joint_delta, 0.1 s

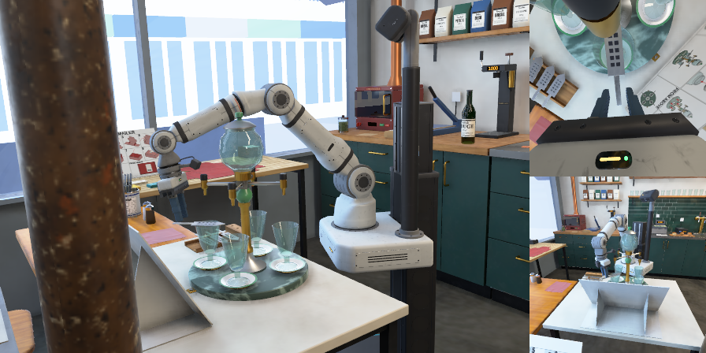R joints -16 39 73 6 77 -149, 637 186 177, -16 5 -99, 29 96 0, 30. Torso joints 399. Base. Camera 495 1560 557, -8 -98 -20, -99 9 -5

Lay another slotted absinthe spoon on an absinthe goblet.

R521478496506527530500 B500500500
